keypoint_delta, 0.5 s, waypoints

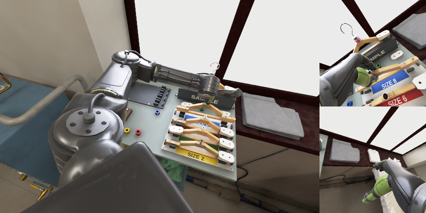R 516 241 153, 0 100 0, 81 0 59, 96, tips 15 -12 123, 21 106 124, 4 106 125, -13 107 122, -28 104 102. L 232 511 476, 8 100 -1, -31 1 -95, 10, tips 15 -33 125, 24 -57 126, 6 -58 125, -10 -43 56, -22 -41 51. Base. Head 54 48. Camera 640, 0 74 67, 100 0 0

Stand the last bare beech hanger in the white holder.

R501500500499500500499501500 L498512501507500507501500489t502491498i499506498m500504498r500500500l501500500 B500500500 E498499
